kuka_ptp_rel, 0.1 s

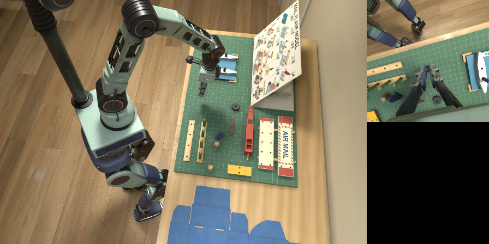R joints 13 19 10 121 0 47 30, 399 -18 962, -11 6 -99, 56 83 -1, 11. Torso joints 378. Base. Camera -35 -756 2176, 21 45 -87, 90 -44 -1

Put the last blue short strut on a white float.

PTP_REL {A1 -2.41, A2 2.51, A3 0.30, A4 -4.24, A5 -0.38, A6 1.62, A7 2.79}
GRIP(7.2)
